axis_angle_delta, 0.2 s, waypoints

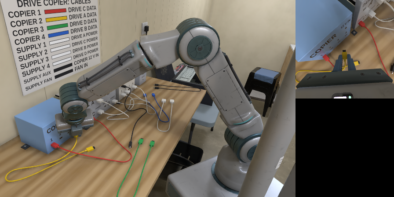R 397 473 68, 47 -4 -88, -7 -100 0, 15. Base. Camera -248 565 548, 76 -45 -47, -48 -88 6

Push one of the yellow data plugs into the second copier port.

position: 0.1 0.4 -0.5; rotation: 0.00 0.00 1.00 9.0; gripper: 0.0
base: 0.0 0.0 0.0
